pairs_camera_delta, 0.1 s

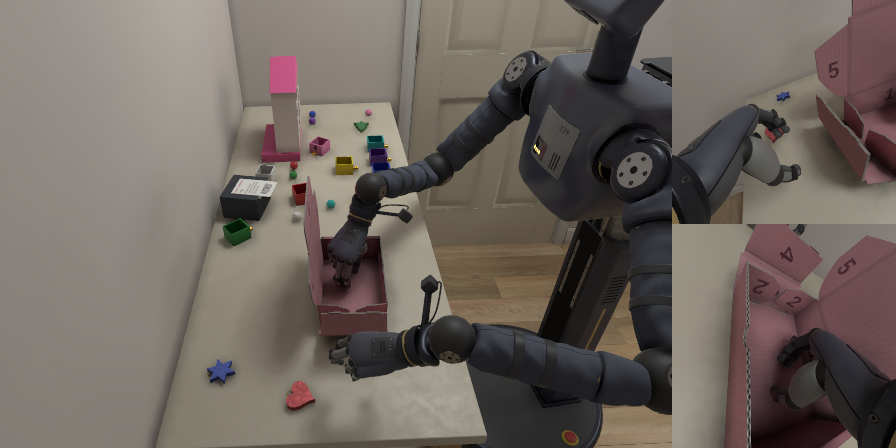R 34 128 1186, -4 77 63, -51 53 -68, 35, tips 13 19 123, 23 70 124, 6 68 124, -10 42 56, -22 42 51. L 43 250 916, -18 49 85, 98 11 15, 52, tips 15 -13 125, 24 -80 125, 6 -80 126, -10 -41 66, -22 -39 60. Base. Camera 849, -2 -79 -62

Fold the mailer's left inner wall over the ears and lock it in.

R: position x=+1 y=+18 z=+18 rotation rx=+0.5 ry=+0.2 rz=-0.6 grip=-15 thumb thumb_x=+2 thumb_y=+11 thumb_z=-1 index index_x=+0 index_y=-2 index_z=+0 middle middle_x=+0 middle_y=+0 middle_z=+0 ring ring_x=+0 ring_y=+0 ring_z=+0 little little_x=+0 little_y=+0 little_z=+0 | L: position x=-3 y=+17 z=+11 rotation rx=+1.6 ry=-2.5 rz=-4.3 grip=-1 thumb thumb_x=+0 thumb_y=+0 thumb_z=+0 index index_x=+0 index_y=-1 index_z=+0 middle middle_x=+0 middle_y=-1 middle_z=+0 ring ring_x=+0 ring_y=+0 ring_z=+0 little little_x=+0 little_y=+0 little_z=+0 | base forward=+0 left=+0 turn_left=+0.0
